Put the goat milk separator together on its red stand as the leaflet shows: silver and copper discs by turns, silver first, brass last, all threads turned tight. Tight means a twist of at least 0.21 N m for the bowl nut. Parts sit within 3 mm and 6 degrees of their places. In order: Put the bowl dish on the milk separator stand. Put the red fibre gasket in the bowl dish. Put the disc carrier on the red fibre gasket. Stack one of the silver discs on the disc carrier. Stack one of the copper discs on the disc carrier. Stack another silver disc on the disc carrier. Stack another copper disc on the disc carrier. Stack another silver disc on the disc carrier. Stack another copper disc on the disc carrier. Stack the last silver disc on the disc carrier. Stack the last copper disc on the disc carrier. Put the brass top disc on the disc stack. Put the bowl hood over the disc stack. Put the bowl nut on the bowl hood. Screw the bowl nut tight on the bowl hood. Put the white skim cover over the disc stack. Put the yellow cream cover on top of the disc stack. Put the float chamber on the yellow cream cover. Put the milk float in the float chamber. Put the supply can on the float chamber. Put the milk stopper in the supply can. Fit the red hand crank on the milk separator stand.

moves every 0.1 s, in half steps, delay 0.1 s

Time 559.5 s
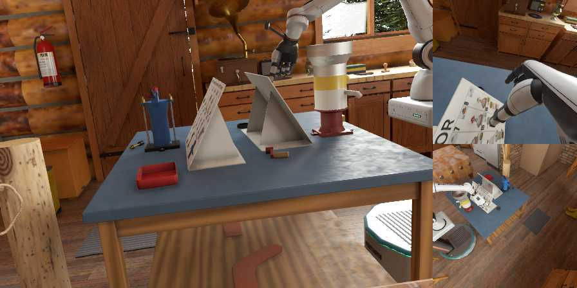C514 R559541687459591493512514598072t522500678i522626678m508561606r486557594l470556585e681443641

Rt499503498i499489500
Rt499509499i499489496
Rt500510500i500489489
Rt500512500i502488481
Rt500512500i502489484
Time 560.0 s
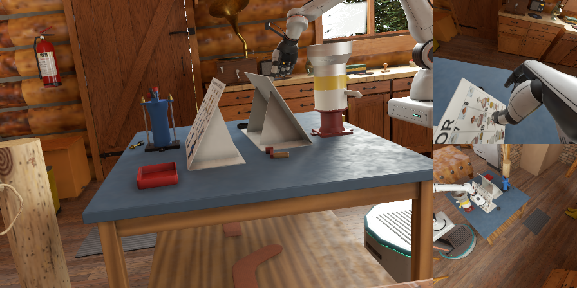C514 R559541687459591493512514598050t521512677i522605665m508561606r486557594l470556585e681443641

Rt500510496i502490491
Rt500509491i501490497
Rt501510484i501494499
Rt502511482i501496500
Rt502510488
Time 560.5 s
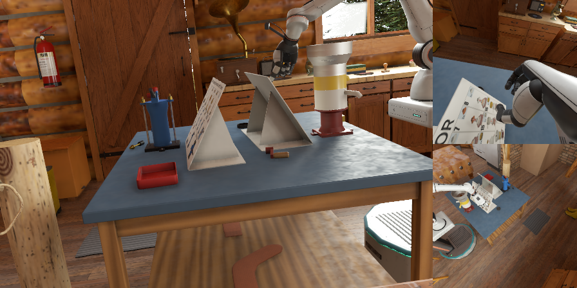C514 R559541687459591493512514598024t523531660i525592656m508561605r486557594l470556585e681443641

Rt501509495i500498500
Rt501507499
Rt501505500
hold
Rt500499499i500498499
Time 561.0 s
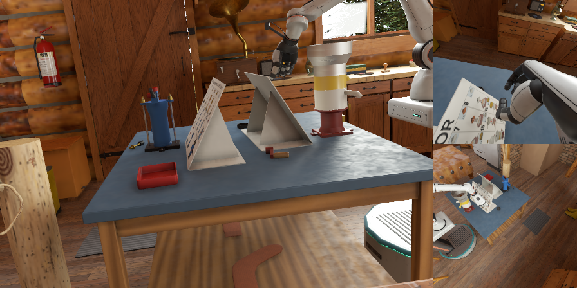C514 R559541687459591493512514598013t525542655i525591657m508561605r486557594l470556585e681443641

Rt500502498i501495498m500501498r500500498l501500498
Rt500499500i500499500m500501500r500500501l501500500
Rt500503500i500498500m500500499r500500499l500500499
Rt500501501i499502501m500500502r500500501l500500501
hold
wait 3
